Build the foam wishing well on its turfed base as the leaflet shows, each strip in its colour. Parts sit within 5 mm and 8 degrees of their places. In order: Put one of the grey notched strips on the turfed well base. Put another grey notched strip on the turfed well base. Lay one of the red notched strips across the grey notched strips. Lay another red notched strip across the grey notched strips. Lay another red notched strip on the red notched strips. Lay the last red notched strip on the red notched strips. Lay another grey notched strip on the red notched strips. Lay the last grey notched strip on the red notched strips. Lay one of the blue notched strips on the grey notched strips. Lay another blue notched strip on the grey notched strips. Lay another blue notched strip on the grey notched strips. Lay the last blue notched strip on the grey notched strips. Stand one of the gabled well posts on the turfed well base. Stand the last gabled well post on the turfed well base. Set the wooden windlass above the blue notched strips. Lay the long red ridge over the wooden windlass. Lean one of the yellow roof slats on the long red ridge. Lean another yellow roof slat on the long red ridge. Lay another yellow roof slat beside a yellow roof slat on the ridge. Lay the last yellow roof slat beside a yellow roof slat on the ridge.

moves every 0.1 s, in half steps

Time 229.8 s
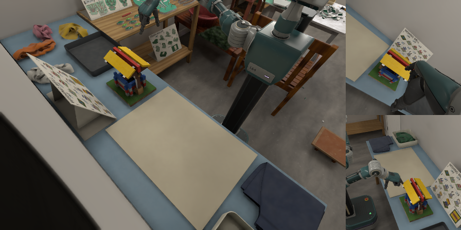C555 R480630474499600500430499429072t515488623i515606624m506544574r491541566l478540559e561611532

hold
hold
hold
hold
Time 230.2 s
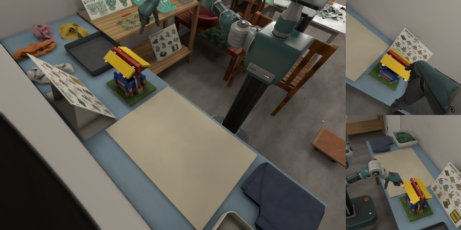C555 R480630474499600500430499429072t515488623i515606624m506544574r491541566l478540559e561611532

hold
hold
hold
hold
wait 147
done
